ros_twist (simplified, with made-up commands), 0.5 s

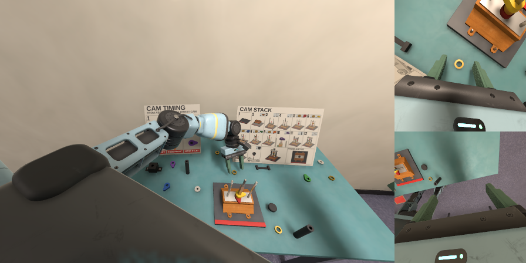R 446 -344 316, 1 1 -100, 42 -91 -1, 109. L 512 44 37, -34 -37 -86, -74 68 0, 59. Base. Camera 92 39 598, 68 35 -65, 46 -89 0

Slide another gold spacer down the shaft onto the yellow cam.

right_twist: {linear: {x: 0.000, y: 0.000, z: 0.000}, angular: {x: 0.00, y: 0.00, z: 0.00}}
right_gripper: {position: 0.109}
left_twist: {linear: {x: -0.003, y: 0.000, z: -0.042}, angular: {x: -0.02, y: -0.01, z: 0.00}}
left_gripper: {position: 0.036}
cmd_vel: {linear: {x: 0.000, y: 0.000}, angular: {z: 0.000}}
